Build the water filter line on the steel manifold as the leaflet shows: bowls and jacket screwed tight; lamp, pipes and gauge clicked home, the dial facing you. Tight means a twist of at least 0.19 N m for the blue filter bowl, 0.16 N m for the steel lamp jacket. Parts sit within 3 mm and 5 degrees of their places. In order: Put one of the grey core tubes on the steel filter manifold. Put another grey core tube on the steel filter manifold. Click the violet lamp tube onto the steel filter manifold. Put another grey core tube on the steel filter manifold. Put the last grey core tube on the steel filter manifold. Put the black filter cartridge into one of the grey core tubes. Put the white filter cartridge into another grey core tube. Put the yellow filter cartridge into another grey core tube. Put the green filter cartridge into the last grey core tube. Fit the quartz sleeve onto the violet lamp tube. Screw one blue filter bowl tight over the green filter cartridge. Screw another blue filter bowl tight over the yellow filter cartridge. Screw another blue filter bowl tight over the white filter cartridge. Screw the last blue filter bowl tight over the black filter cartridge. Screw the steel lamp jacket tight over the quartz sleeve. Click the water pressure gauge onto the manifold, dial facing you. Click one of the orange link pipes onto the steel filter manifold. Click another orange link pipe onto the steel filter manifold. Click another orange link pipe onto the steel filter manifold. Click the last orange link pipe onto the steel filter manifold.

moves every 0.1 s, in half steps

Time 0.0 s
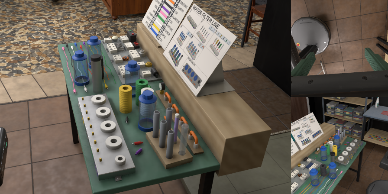C534 R397659385500600500524500403110e359568464

R500498503
B503503500
B512511500
R501500504 B524521500
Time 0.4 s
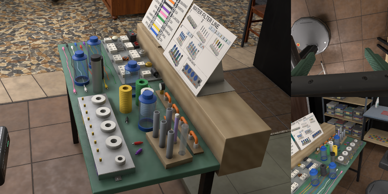C534 R398659389500600501524500403110e361568466

B533530500
B539536500
B542538500
B540536500
